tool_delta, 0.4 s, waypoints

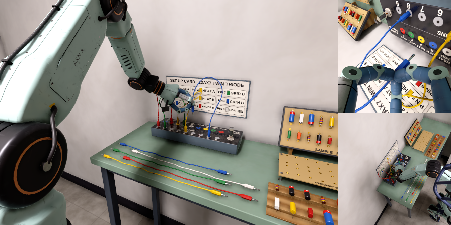R 95 253 785, 86 50 8, -30 38 87, 0, tips 0 -7 133, 6 4 130, -7 7 133. Base. Camera 428, -1 34 94, 100 3 0

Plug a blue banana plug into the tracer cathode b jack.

R502530533499500500500t500511492i491494493m513490488
